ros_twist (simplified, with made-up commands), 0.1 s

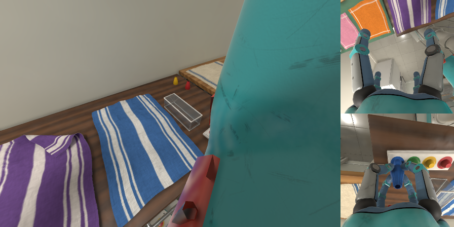R 57 -502 903, 0 1 -100, 90 44 0, 25, tips 0 -18 123, 19 0 123, 0 20 123, -20 0 123. L 405 260 1310, 0 0 -100, 0 -100 0, 126, tips 0 73 123, 73 0 123, 0 -73 123, -73 0 123. Base. Head -60 45. Camera 117 -70 1227, 36 -61 -71, -86 -51 0

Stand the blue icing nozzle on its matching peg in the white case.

right_twist: {linear: {x: 0.002, y: 0.003, z: -0.072}, angular: {x: 0.00, y: 0.00, z: 0.00}}
right_gripper: {position: 0.011}
right_thumb: {thumb_x: 0.000, thumb_y: 0.000, thumb_z: 0.000}
right_index: {index_x: 0.000, index_y: 0.000, index_z: 0.000}
right_middle: {middle_x: 0.000, middle_y: 0.000, middle_z: 0.000}
right_ring: {ring_x: 0.000, ring_y: 0.000, ring_z: 0.000}
left_twist: {linear: {x: 0.000, y: 0.000, z: 0.000}, angular: {x: 0.00, y: 0.00, z: 0.00}}
left_gripper: {position: 0.126}
left_thumb: {thumb_x: 0.000, thumb_y: 0.000, thumb_z: 0.000}
left_index: {index_x: 0.000, index_y: 0.000, index_z: 0.000}
left_middle: {middle_x: 0.000, middle_y: 0.000, middle_z: 0.000}
left_ring: {ring_x: 0.000, ring_y: 0.000, ring_z: 0.000}
cmd_vel: {linear: {x: 0.000, y: 0.000}, angular: {z: 0.00}}
head: {pan: 0.00, tilt: 0.00}
